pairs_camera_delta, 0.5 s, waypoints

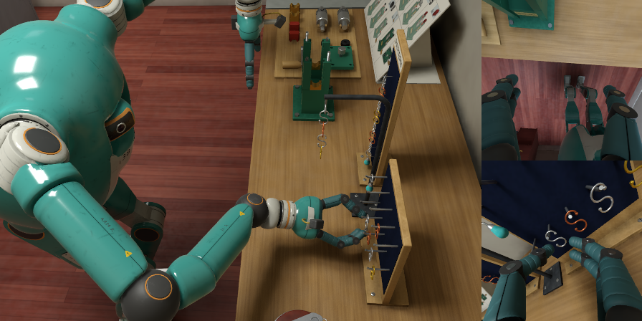R 252 135 1005, 98 14 15, -14 99 0, 22, tips 0 -20 145, 12 19 146, -12 19 147. L 27 -242 1172, 6 67 74, -7 75 -66, 126, tips 0 75 145, 12 -74 147, -12 -74 147. Base. Camera 940, -6 -67 -74

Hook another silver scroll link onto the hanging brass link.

R: position x=+9 y=+0 z=+0 grip=+1 thumb thumb_x=+0 thumb_y=+0 thumb_z=+0 index index_x=+0 index_y=+1 index_z=+0 middle middle_x=+0 middle_y=+1 middle_z=+0 | base forward=+0 left=+0 turn_left=+0.0
